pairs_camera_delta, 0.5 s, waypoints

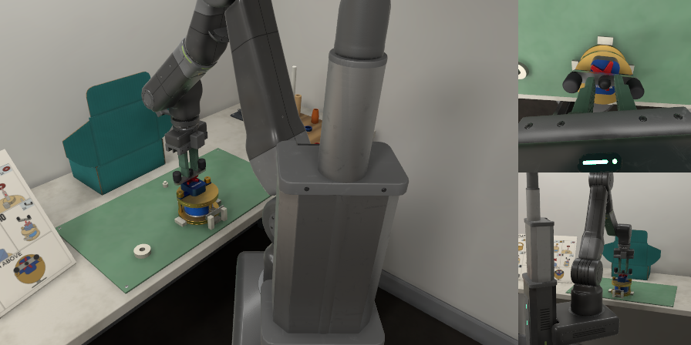R -183 -10 1096, -1 85 53, 52 -45 73, 26. Base. Camera 703, 2 -85 -53

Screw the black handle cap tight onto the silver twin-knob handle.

position x=+0 y=+0 z=+1 rotation rx=+0.3 ry=-14.8 rz=-9.3 grip=-5 | base forward=+0 left=+0 turn_left=+0.0
